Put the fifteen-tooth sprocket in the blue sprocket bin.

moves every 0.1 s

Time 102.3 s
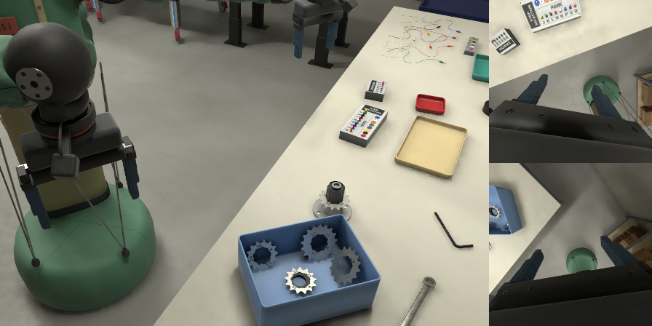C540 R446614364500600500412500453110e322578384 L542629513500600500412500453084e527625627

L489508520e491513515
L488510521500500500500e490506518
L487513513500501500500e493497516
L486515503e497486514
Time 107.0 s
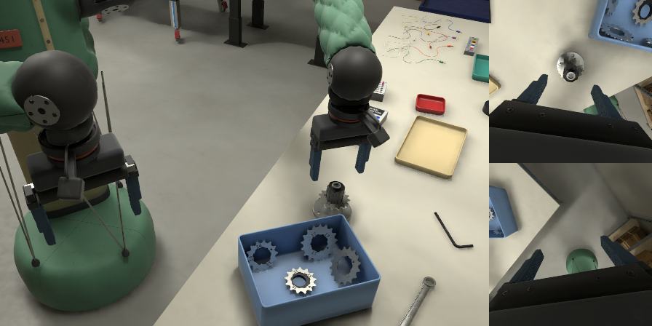C540 R446622363500600500412500453110e322585384 L544647421500600500403500476084e525554542

R499518501e509525501 Le497519492
R499520501e509526501 Le497520492
R498520500e508527501 Le497519491
R498521500e508527501 Le497519491
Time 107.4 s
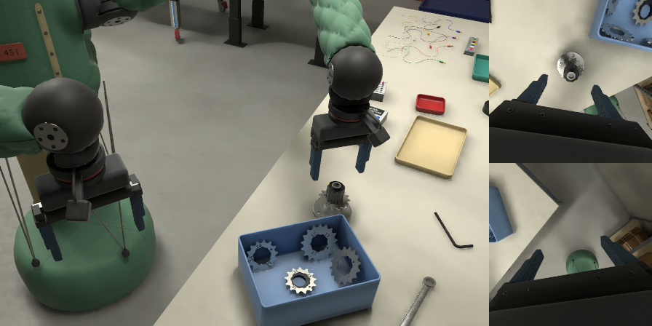C540 R446631363500600500412500453110e322593384 L545647421500600500403500476084e524560544

R498522501e508527501 Le497519491
R499522501e508526501 Le497519491
R499521501e508526501 Le497519491
R499520500e508526501 Le497519490
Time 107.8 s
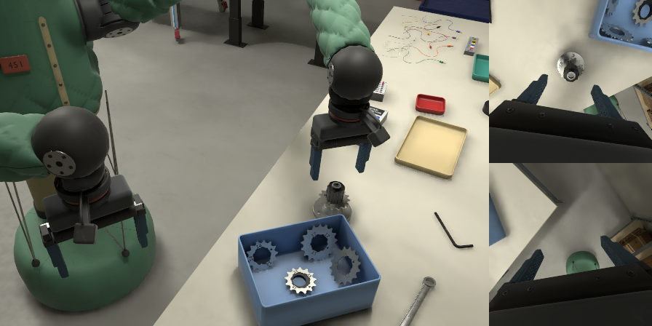C540 R446641364500600500412500453110e322602384 L545647421500600500403500476084e523565545

R499519500e508525501 Le496519490
R498518500e508526501 L498498500e496520490
R498516501e508525501 Le496520490
R499515501e508523501 Le497518490
